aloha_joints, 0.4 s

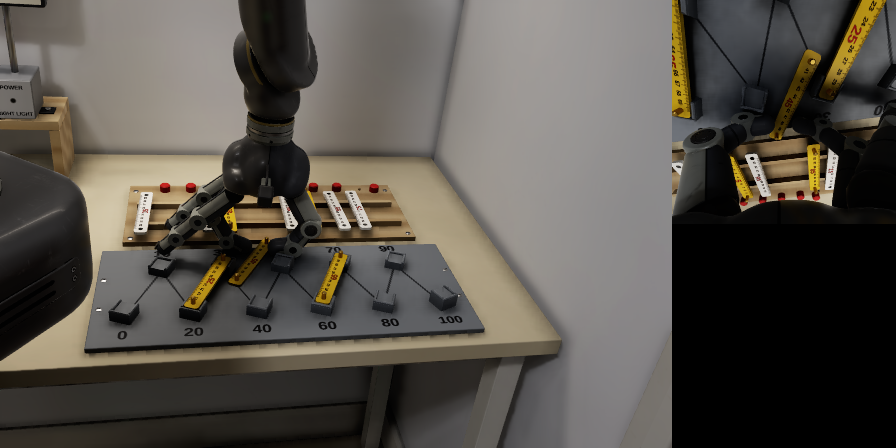R joints 6 47 7 114 -15 24 -118, 534 6 4, -2 3 -100, -47 88 4, 21, tips 0 -24 157, 30 125 157, 0 20 160, -30 124 157. Torso joints 783. Camera -144 -406 520, 79 35 -50, 45 -89 10
[0.108, 0.820, 0.118, 1.982, -0.259, 0.422, -2.053, 0.14, 0.000, -0.024, 0.157, 0.030, 0.125, 0.157, 0.000, 0.020, 0.160, -0.030, 0.124, 0.157, 0.783]

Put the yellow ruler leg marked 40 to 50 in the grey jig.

[0.110, 0.821, 0.120, 1.981, -0.258, 0.422, -2.054, 0.06, 0.000, -0.019, 0.158, 0.030, 0.125, 0.157, 0.000, 0.012, 0.160, -0.030, 0.125, 0.157, 0.783]
